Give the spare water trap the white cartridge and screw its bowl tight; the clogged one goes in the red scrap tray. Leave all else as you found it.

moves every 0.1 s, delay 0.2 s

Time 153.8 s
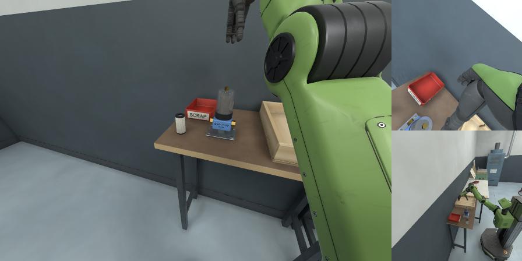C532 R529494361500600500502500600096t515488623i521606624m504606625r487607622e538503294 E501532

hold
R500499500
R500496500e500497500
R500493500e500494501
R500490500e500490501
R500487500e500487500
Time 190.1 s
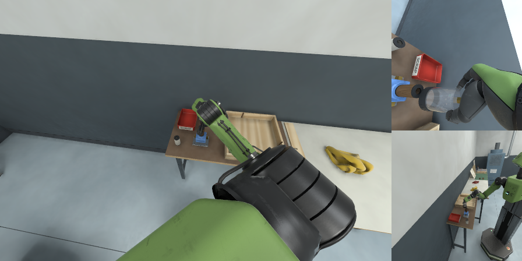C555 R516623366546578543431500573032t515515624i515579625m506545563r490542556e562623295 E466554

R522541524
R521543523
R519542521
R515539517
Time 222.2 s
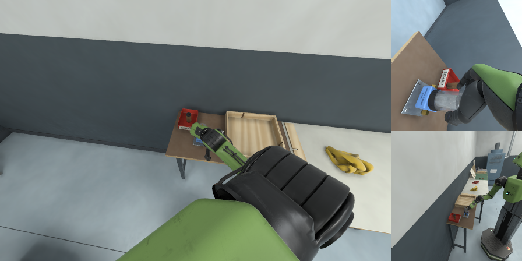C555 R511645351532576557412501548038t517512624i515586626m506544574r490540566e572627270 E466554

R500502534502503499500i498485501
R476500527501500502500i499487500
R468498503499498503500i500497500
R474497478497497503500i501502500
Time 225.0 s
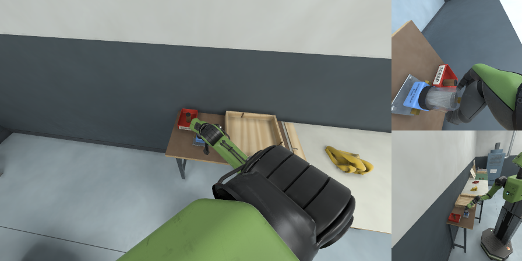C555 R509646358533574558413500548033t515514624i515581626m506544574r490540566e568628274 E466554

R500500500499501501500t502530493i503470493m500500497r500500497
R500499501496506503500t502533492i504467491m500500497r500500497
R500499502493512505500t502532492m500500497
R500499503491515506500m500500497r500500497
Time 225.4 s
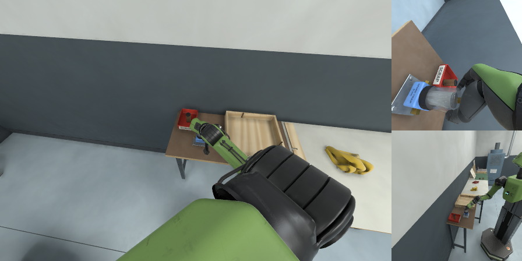C555 R510645358533574558413500549031t515515624i515579626m506544571r490540563e568628274 E466554

R500499502491516507500
R501498502491516507500t506533491i502469492m500500497r500501497
R502498503492516507500t509534491i502470492m500500497
R503498503492516506500
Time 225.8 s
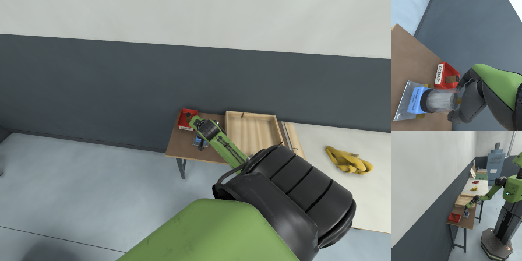C555 R509646358535583543423499564031t510515624i517577625m506544567r490540559e563629278 E466554

R503498503493517507500t513533491m500501498r500501499
R504498503493518507500
R505497503494518507500t517534491r500501499
R505497503494518507500
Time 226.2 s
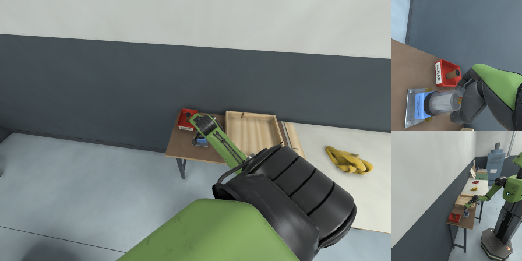C555 R509646358532591526438499579030t506515624i517577625m506544564r490541557e559629282 E466554

R506498504495518507500t519534491r500501499
R505498503497513505500t522534491
R505498502
Rt526534491i499471492
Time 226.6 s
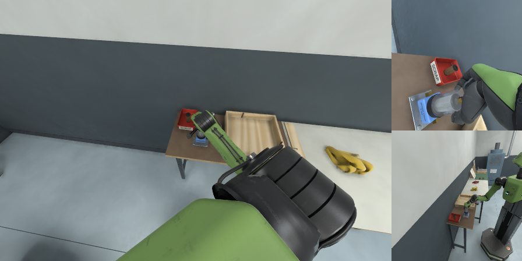C555 R508646358526596513458499591030t503516623i519577625m506545563r490543556e556629285 E466554

R505498502499503499500
Rt517527495i499476494
R505499502t504509499i499492499
Rt490498499i501501500
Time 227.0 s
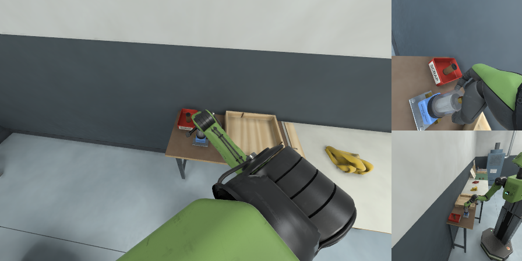C555 R508646358524596511460499592030t506515624i519577625m506545563r490543556e556629285 E466554

Rt489497499i501502500
R506496502t491497499i501503500
R504484501500502499500t495496499i500503500
R501472499501502499500t504488500i498511500m500499505r500498504
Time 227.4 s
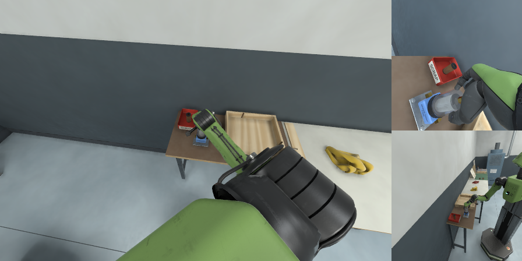C555 R509645359525596510462500593034t507513624i519579625m506545563r490543556e556629286 E466554

R500471496502496496500t508483501i496521500m500498507r500499505
R501477493503489492500t509487501i496514500m500499507r500499505
R501484492504485491500t507495500i498502499m500500506r500499506
R501487492505484491500t504500500i499496500r500499505
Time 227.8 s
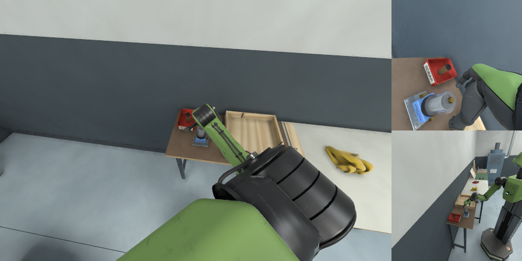C555 R510637358527595511462500593052t507501624i518594626m506543568r490542559e555628290 E466554

R501489491506484491500
R501489490506484491500t501500500i500503498m500500501r500500502
R501488488506486492500i500504498
R502486487505488493500i500504498
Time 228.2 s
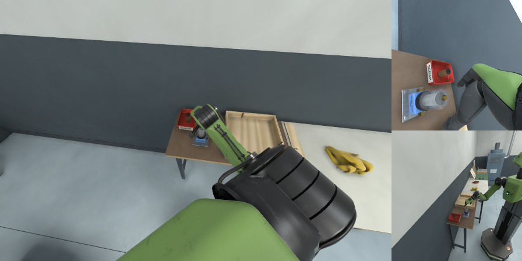C555 R510630355536590525443500582056t514496624i515593627m506543573r490541565e556628289 E466554

R501491491503493496500i500504498
R500496497i499504498
hold
Ri500504498
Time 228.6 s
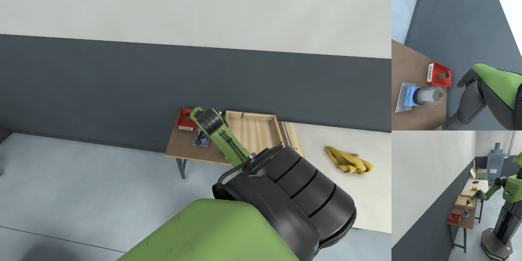C555 R511625351539584538430500571056t515497624i515592627m506543574r490541566e559628287 E466554

Ri500504498
Ri500504498
Ri500505498
Ri500505498
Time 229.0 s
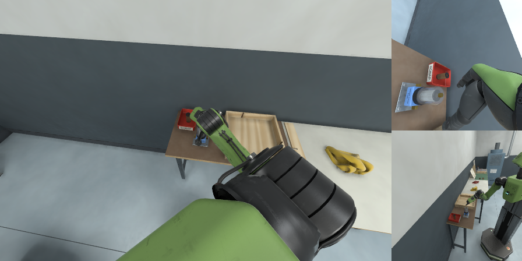C555 R511625351539584538430500571056t515497624i515592627m506543574r490541566e559628286 E466554

Ri500504498
Ri500504498
Ri500504498
Ri500504498
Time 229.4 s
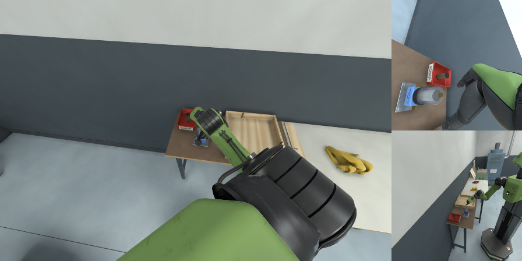C555 R511625351539584538430500571056t515497624i515593627m506543574r490541566e559628287 E466554

Ri500504498
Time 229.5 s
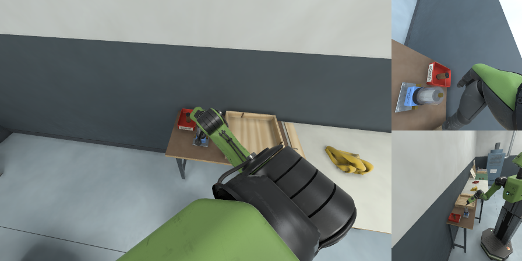C555 R511625351539584538430500571056t515497624i515592627m506543574r490541566e559628287 E466554

Ri500504498
Ri500504498
Ri500504498
Ri500505498
Ri500505498
hold
Ri500504498
Ri500504498
Ri500504498
Ri500504498
Ri500504498
Ri500504498
Ri500504498
Ri500504498
Ri500504498
Ri500504498
Ri500505498
Ri500505498
hold
Ri500504498
Ri500504498
Ri500504498
Ri500504498
Ri500504498
Ri500504498
Ri500504498
Ri500504498
Ri500504498
Ri500505498
Ri500505498
hold
Ri500504498
Ri500504498
Ri500504498
Ri500504498
Ri500504498
Ri500504498
Ri499504498
Ri499504498
Ri500504498
Ri500505498
Ri500505498
hold
Ri500504498
Ri500504498
Ri500504498
Ri500504498
Ri500504498
Ri500504498
Ri500504498
Ri500504498
Ri500504498
Ri500504498
Ri500505498
Ri500505498
hold
Ri500504498
Ri500504498
Ri500504498
Ri500504498
Ri500504498
Ri500504498
Ri500504498
Ri500504498
Ri500504498
Ri500505498
Ri500505498
hold
Ri500504498
Ri500504498
Ri500504498
Ri500504498
Ri500504498
Ri500504498
Ri500504498
Ri500504498
Ri500504498
Ri500505498
Ri500505498
hold
Ri500504498
Ri500504498
Ri500504498
Ri500504498
Ri500504498
Ri500504498
Ri500504498
Ri500504498
Ri500505498
Ri500505498
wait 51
done
